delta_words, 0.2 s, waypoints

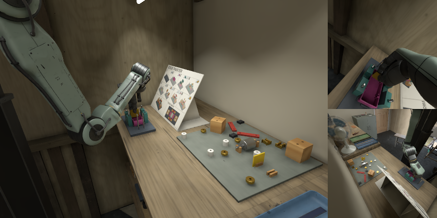R -188 366 952, -5 100 4, -37 -6 93, 0, tips 19 47 148, 30 65 150, 8 65 149, -13 51 68. Base. Camera 1277, -2 37 93, 100 7 0

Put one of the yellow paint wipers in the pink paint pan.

R down 5t501515495i498492498m499493497r500499501 B500500500
